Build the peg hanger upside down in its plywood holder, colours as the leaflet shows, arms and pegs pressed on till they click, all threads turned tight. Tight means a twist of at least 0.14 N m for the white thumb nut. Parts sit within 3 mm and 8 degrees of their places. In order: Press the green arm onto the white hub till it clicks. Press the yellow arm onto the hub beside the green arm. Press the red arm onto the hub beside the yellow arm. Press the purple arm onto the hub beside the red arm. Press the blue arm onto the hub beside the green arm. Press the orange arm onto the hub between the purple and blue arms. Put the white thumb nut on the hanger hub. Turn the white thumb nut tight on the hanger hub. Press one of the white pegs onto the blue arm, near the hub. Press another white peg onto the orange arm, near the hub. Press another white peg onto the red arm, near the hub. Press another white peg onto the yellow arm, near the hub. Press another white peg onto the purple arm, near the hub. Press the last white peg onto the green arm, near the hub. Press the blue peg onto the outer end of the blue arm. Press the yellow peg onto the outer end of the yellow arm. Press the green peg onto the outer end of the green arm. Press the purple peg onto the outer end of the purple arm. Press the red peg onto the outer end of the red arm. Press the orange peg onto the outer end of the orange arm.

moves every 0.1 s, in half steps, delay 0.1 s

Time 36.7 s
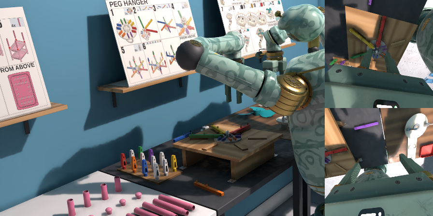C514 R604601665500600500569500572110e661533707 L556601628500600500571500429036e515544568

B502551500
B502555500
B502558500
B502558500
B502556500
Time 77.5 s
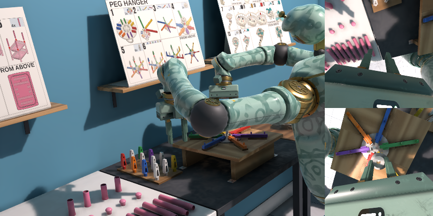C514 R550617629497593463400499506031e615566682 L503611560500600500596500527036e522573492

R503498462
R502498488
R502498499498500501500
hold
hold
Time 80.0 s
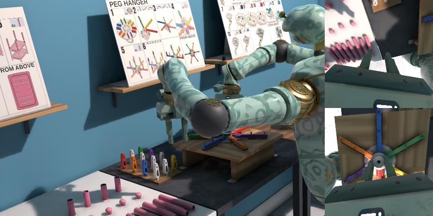C514 R550623623476593471422500563031e618559683 L503611560500600500596500527036e522573492

hold
hold
hold
R500502500499500498510
hold
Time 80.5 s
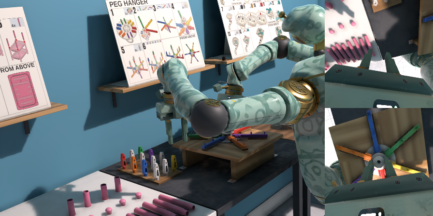C514 R550623623474593473428500570033e618558683 L503611560500600500596500527036e522573492

hold
hold
R502498499502496499500
R502500499505478496500
R501502497512456493500
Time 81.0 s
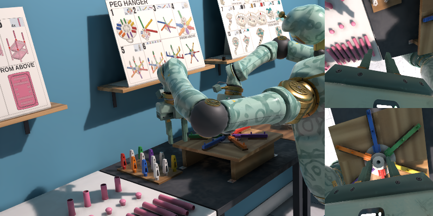C514 R550624623476593473426501567041e617559683 L503611560500600500596500527036e522573492

R499502498522428491500e463510468
R502502499528408490500
R502502499532400493500
R501502502534398499500
R500502500528398506500
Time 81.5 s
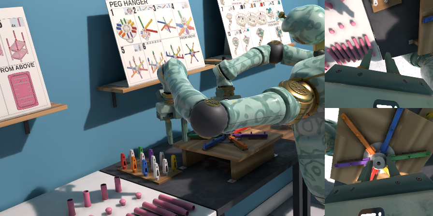C514 R550624623500599487400500496041e607562672 L503611560500600500596500527036e522573492

R500500500521398509500
R500500500511398506500
R500498500505398502500e496530502
R500498500503398501500
R500498500501398502500
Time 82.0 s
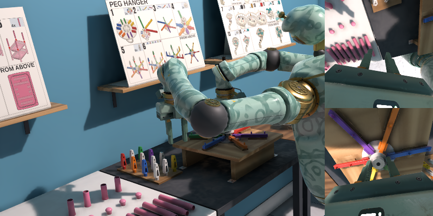C514 R550625624500600500448500415041e604570670 L503611560500600500596500527036e522573492

R500500500500398500500
R500500500500398500500
R502500499501398502500
R502498499501398502500
R500498500502398499500
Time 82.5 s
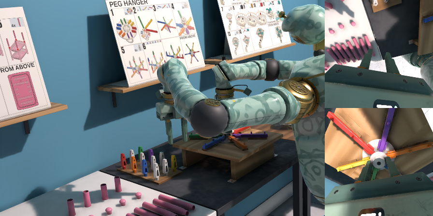C514 R550625623500600500542500409041e603581670 L503611560500600500596500527036e522573492

R500500500502398499500
R500500500501398502500
R502498499501402502500
R502498499502420499500
R500500500502442499500
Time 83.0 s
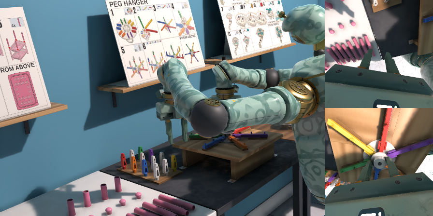C514 R550625623500600500598500481041e603590668 L503611560500600500596500527036e522573492

R500500500500470500500
R502500499500490500500
R502498499
hold
R500498500500502500486
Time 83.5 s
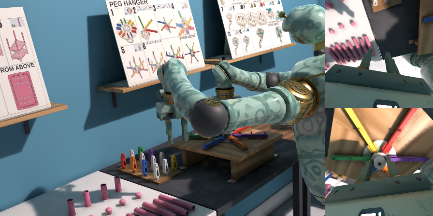C514 R550625623500600500600500502041e602592667 L503611560500600500596500527036e522573492

hold
R499500503
hold
R499500503501504502496
R498500501501522502500
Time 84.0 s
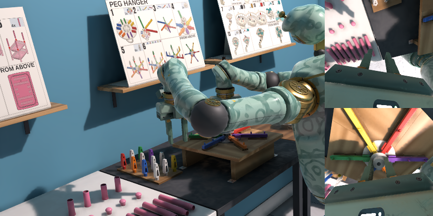C514 R550625623500600500600500500030e603592667 L503611560500600500596500527036e522573492

R498500501500548500500
R498500501500576500500e501480508
R500500500500596500500
R500502500500606500500
R500502500500608500500
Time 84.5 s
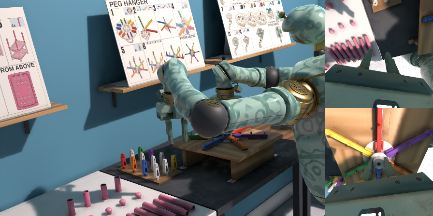C514 R550625623500600500575500434030e603584670 L503611560500600500596500527036e522573492

R498502501500608500500
R498502501500608500500
R500502500498608501500
R500502500500606500500
R500502500500606500500
